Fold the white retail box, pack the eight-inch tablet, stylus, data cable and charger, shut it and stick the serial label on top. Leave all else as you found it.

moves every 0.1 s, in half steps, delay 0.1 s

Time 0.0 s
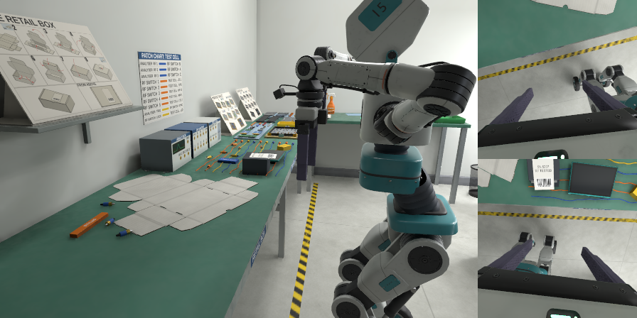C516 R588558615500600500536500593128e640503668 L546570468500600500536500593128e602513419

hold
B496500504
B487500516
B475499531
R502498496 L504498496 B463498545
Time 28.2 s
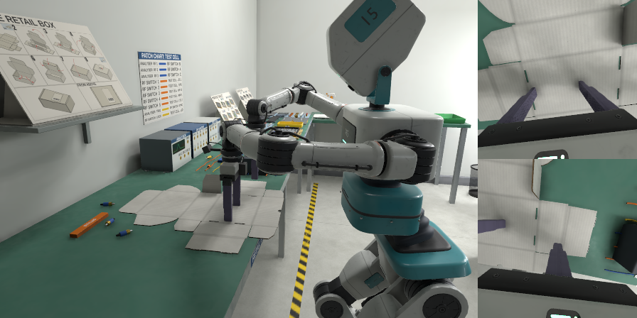C516 R518606558498600496521504598000e569529617 L495615503500600500521500598110e521548433

R570534500
R544536500502498496500
R520532496502498498500
R505526490
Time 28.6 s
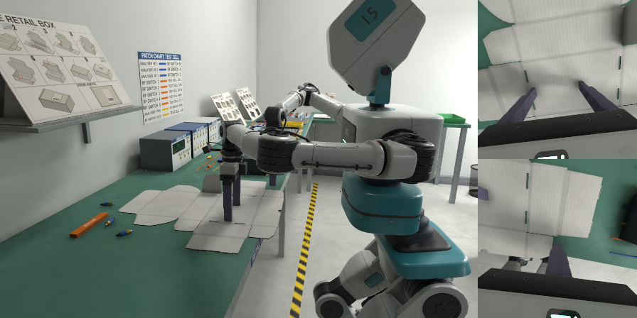C516 R534613558499600499521501598000e574531621 L495615503500600500521500598110e521548433

R497516490
R495506488
R495496490
R495488488
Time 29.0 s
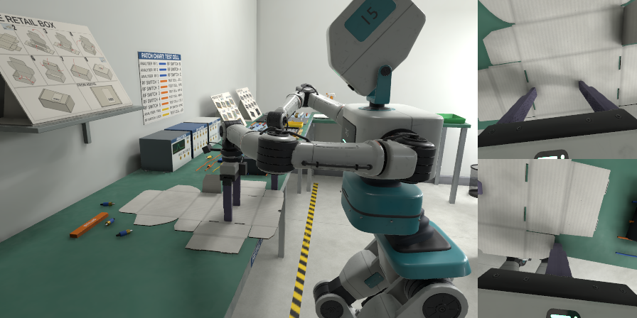C516 R534616557500600501521499598000e572532620 L495615503500600500521500598110e521548433

R493474485496500502500
R491464483492500503500
R488456475486500505500e518486505
R487452467482500505500
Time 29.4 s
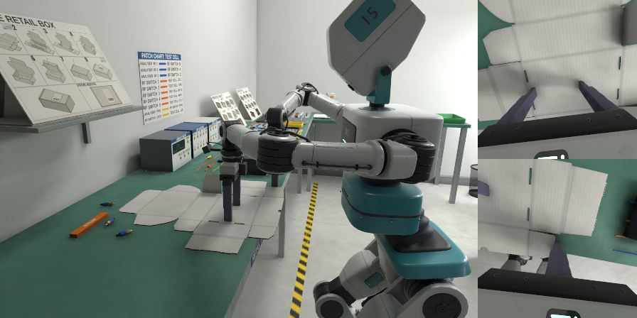C516 R534611556500600500521500598000e572531619 L495615503500600500521500598110e521548433

R484456455477500506500
R482468446477500506500
R481484438477500506500
R483496438480500504500
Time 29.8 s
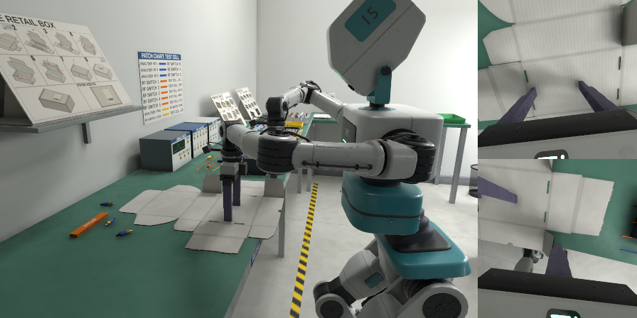C516 R532602546497599484521516597000e573529620 L495615503500600500521500598110e521548433

R485508443482500505500
R484522445484500505500e481508490
R486532449488500503500e475506486
R490538455492500501500
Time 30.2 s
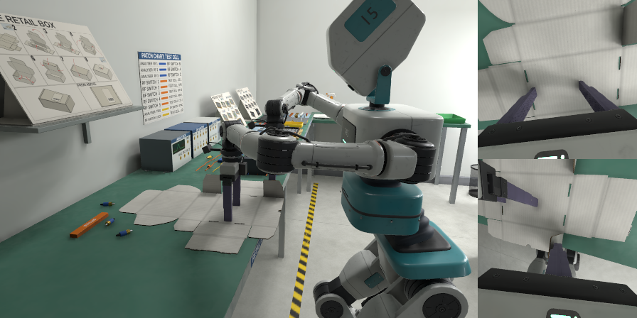C516 R529604535494596473520527594000e570530618 L495615503500600500521500598110e521548433

R491542465
R492542475
R495532486
hold
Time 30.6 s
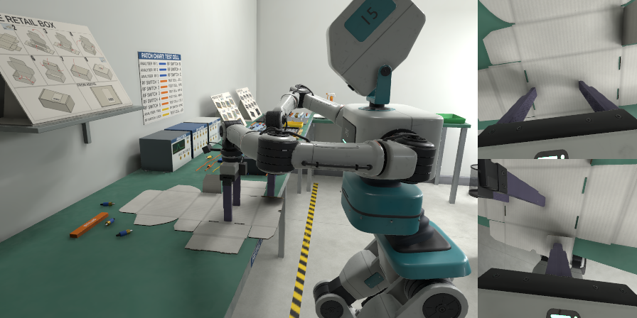C516 R528613527494595470520530593000e563533613 L495615503500600500521500598110e521548433

R502488506
R503470516
R505454533504500498500
R508448545510500497500
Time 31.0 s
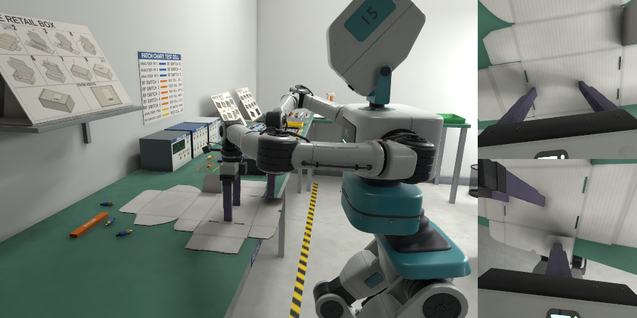C516 R528609529494595470520530593000e567532616 L495615503500600500521500598110e521548433

R512448555516500495500e531468511
R513452563518500495500e530468506
R511460557518500495500
R508470545514500495500
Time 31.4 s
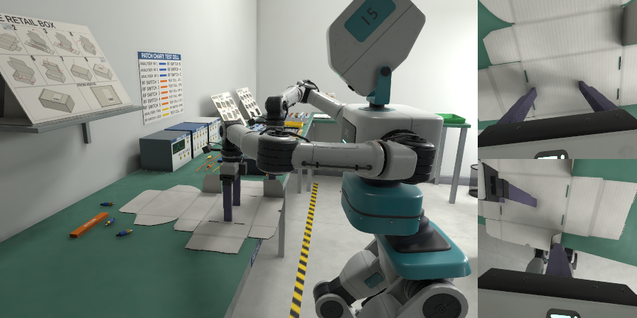C516 R530599540495598480521521596000e572527618 L495615503500600500521500598110e521548433

R504484524
hold
R498500502
hold
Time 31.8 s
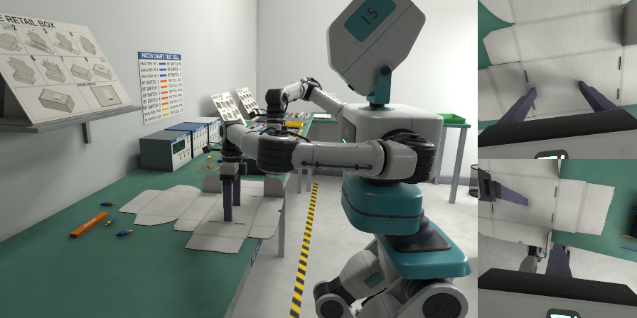C516 R532595546497599486521515597000e574526619 L495615503500600500521500598110e521548433

hold
hold
R488512529504500500500
R473524558506500498500
R466532578506500496500
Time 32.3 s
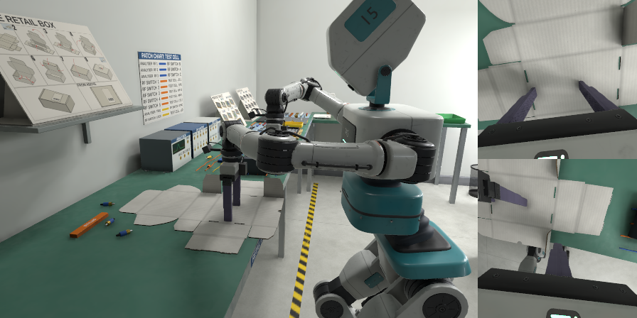C516 R530596550497599488521513597000e575528620 L495615503500600500521500598110e521548433

R463534585508500499500e515522515
R461534589510500499500e513518513
R461534591510500499500e509514509
R461536591510500499500
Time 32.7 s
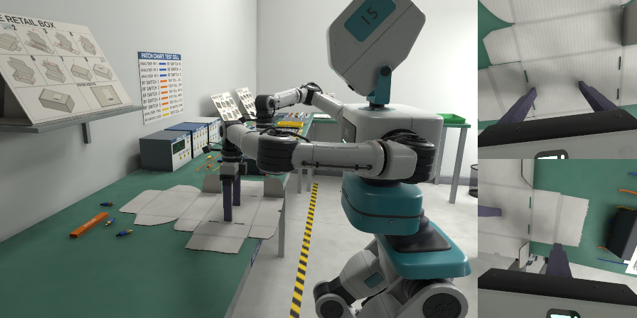C516 R523602566499600492521508597000e578531623 L495615503500600500521500598110e521548433

R463536585510500499500
R470538568508502499500
R478538546
R486536521504500500500
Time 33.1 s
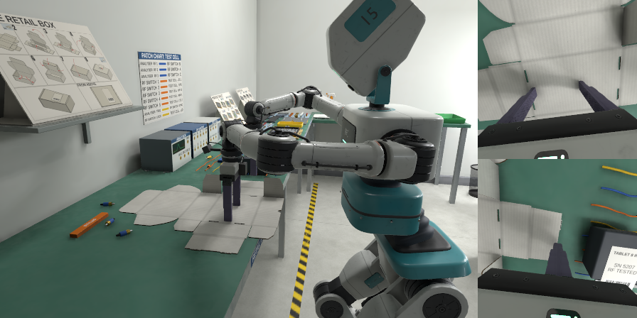C516 R515610583500600499521501598000e578535624 L495615503500600500521500598110e521548433

R492530499
R493518489
R497506488
R497496488
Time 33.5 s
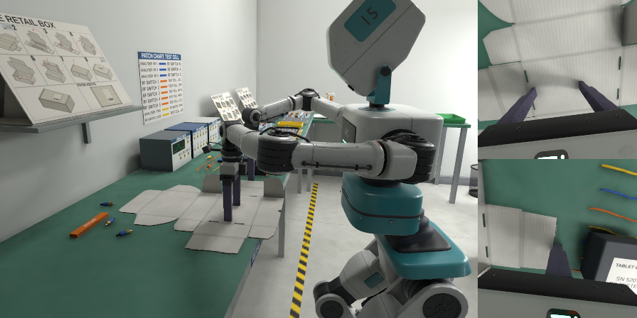C516 R513616585500600500521500598000e576537624 L495615503500600500521500598110e521548433

R497488490498500500500
R497474488496500500500
R495462484494500502500
R494454475488500503500
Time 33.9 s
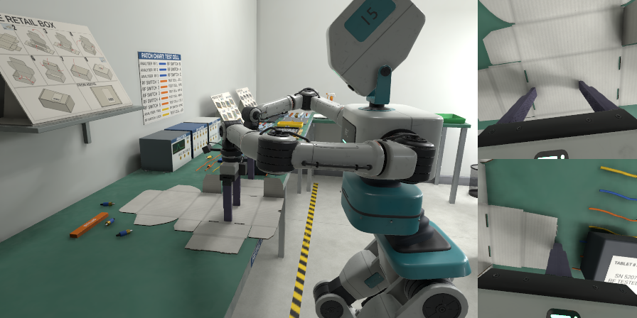C516 R513614585500600501522499598000e576536623 L495615503500600500521500598110e521548433

R491450465484500505500
R490454455482498505500e504486498
R486460447480498504500
R485474439478500504500
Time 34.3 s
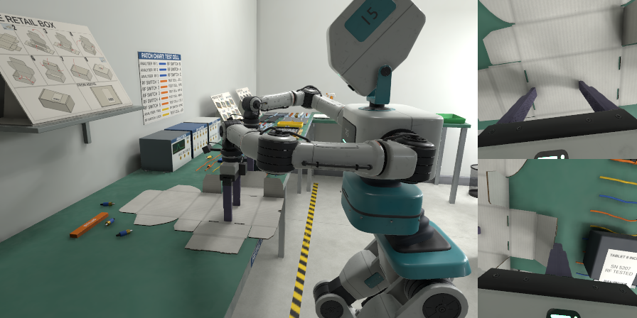C516 R512603580498600492522508597000e578534624 L495615503500600500521500598110e521548433

R485490439475500506500
R486514447477500506500
R489526461477500506500
R496542480480500504500
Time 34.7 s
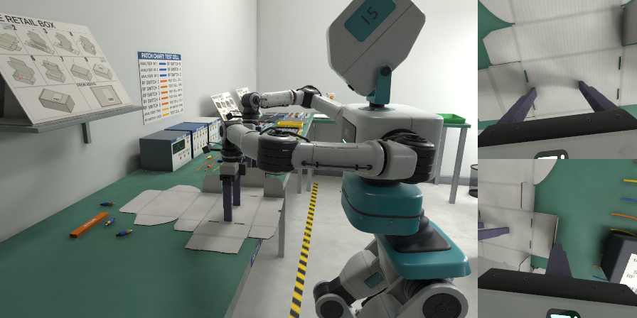C516 R509601567494597475521526594000e577536624 L495615503500600500521500598110e521548433

R498550496484500503500
R500536502490500501500
hold
hold
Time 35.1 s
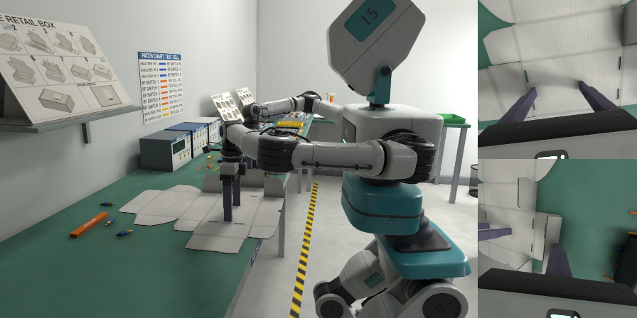C516 R509608566492593465520536591000e580541626 L495615503500600500521500598110e521548433

hold
R498522498498500500500
R498540500e502508502
R498536500498500502500
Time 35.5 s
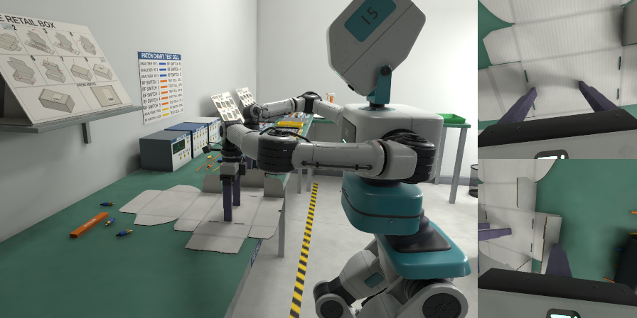C516 R509610566492593465520536591000e580542626 L495615503500600500521500598110e521548433

R498520496
R498506494498500500500
R497492490496500500500
R495478484494500500500
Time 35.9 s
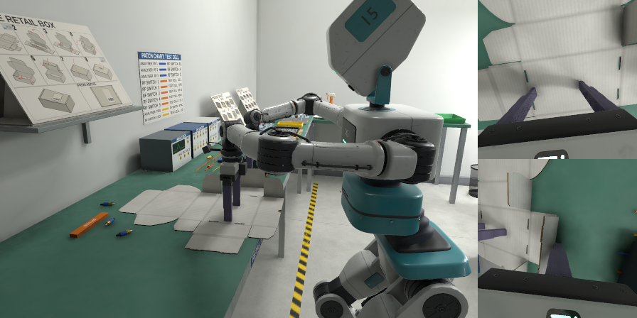C516 R509614567491593463520538590000e580543627 L495615503500600500521500598110e521548433

R494466479492498501500
R492460471488498503500
R491456465486500503500
R488456453488500503500
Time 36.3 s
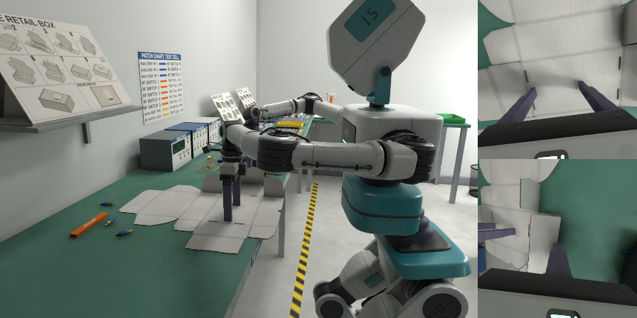C516 R508607563490590457519544588000e581542627 L495615503500600500521500598110e521548433

R486458445490500503500
R485466437492500501500e473482484
R483480432e468480479
R488498449e471486482
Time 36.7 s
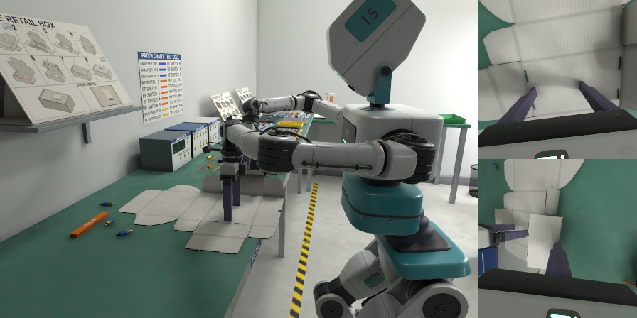C516 R506597554489587452519549585000e578539625 L495615503500600500521500598110e521548433

R494512475
R503524514
R510530547504500498500
R515528565510502495500 L500516500500500498500
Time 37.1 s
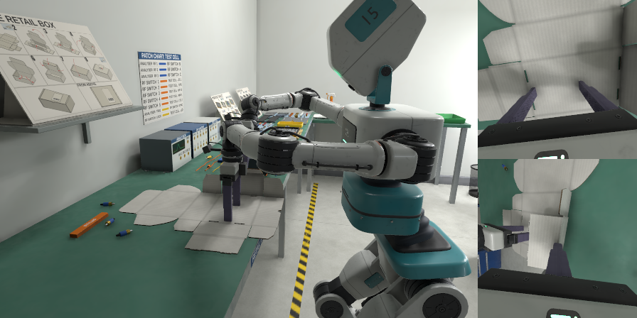C516 R505595549489586451519551584000e576538623 L495615503499600500521500598110e521548433

R515512565517508491500
R515478561525518488500
R514448553531526482500
R507434533530534480500e482440474 L500516500
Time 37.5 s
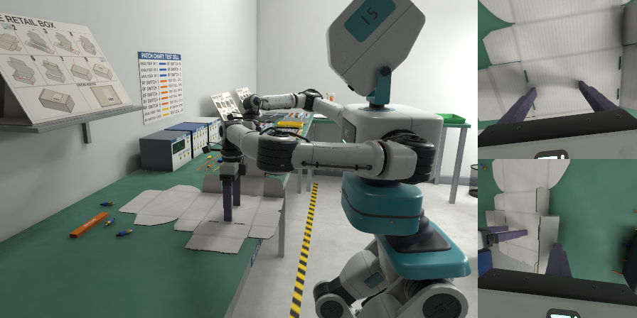C516 R508596563491592461527540588000e580537626 L495615503500600500521500598110e521548433

R501434512528542482500e475436466
R498438496523546484500e469440459
R495444486519546485500e469446455
R493456485513540489500
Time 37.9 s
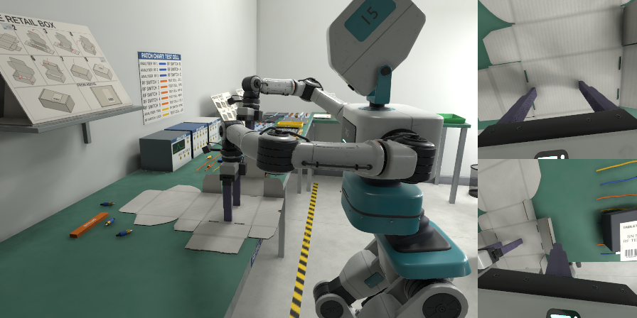C516 R509581566495599485560515579000e574522616 L495615503500600500521500598110e521548433

R495470488509528493500
R496484494506514496500
R498496498502504498500
hold
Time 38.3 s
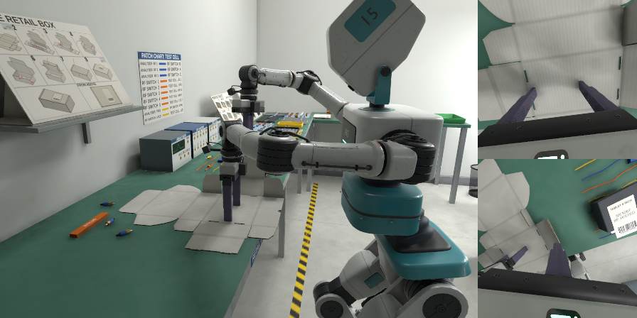C516 R509575564498600492573507568000e571518612 L495615503500600500521500598110e521548433

hold
R490504477502518498540 L497494492502500500460
R482506454504536496540 L489472481502500500460
R477506436504548496540 L474460468502500500460
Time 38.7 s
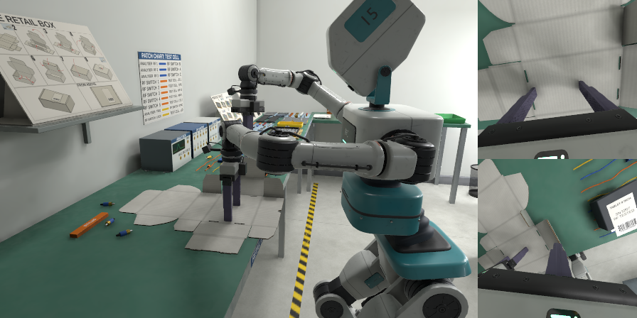C516 R508575562498600492577507563000e570517611 L495615503500600500521500598110e521548432

R476506430504554496540e461470439 L463466461
R474510428506556496540 L454482454500500498460
R474512428506558496540 L448494450498500500460
R479526434504556498540 L446498450498500500460
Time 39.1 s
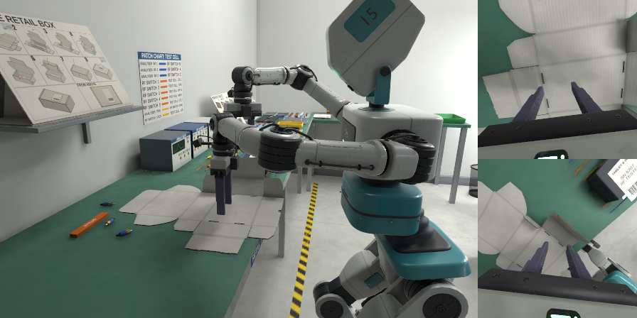C516 R503577548499600497596502530055e561512597 L488608495501600501521499598064e522545427

R482544444502552500540 L446500450500500500460
R487566459500546500526 L446500450500500502476
R492582471500538500500 L446498450
R495590484500524500500e479522488 L446498450
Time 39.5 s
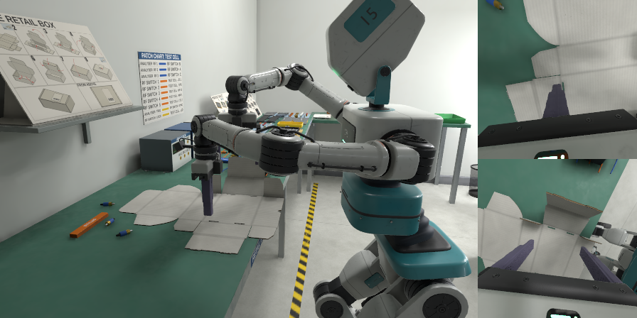C516 R499586535500600500600500490120e554512586 L476608483501600501521499598000e523545424

R497592490498512502500e480524494 L446498450
R500588496 L450500452
R500582500500500500500 L455500458
R500564500 L468500471
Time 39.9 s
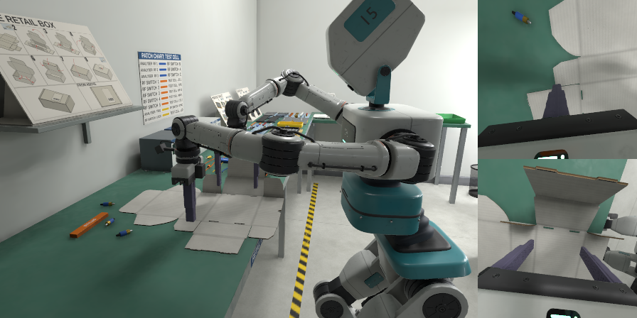C516 R499608533500600500598500478120e548520584 L464607471500600501521499598000e522546425

R500548500 L483500485
R500530500 L492500495
R500518500
hold
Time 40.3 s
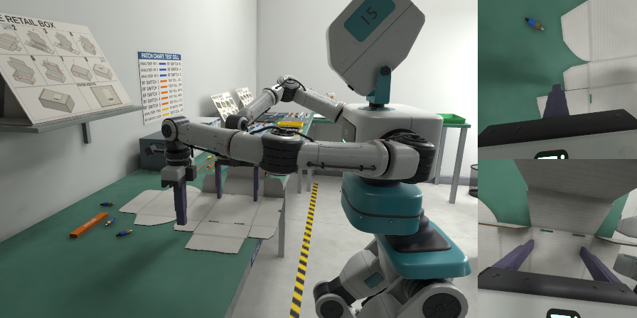C516 R499615533500600500598500478120e547522584 L460607468500600500522500598000e522546425

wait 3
L498502500
hold
hold
L496522500
L496542502
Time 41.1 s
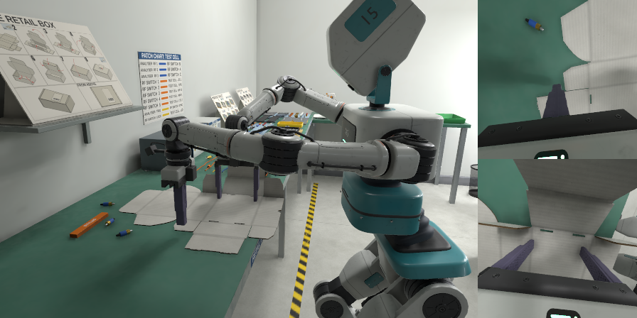C516 R499615533500600500598500478120e547522584 L460607468500600500522500598000e522546425

L498546504
L499536508
L501522510
L501508514
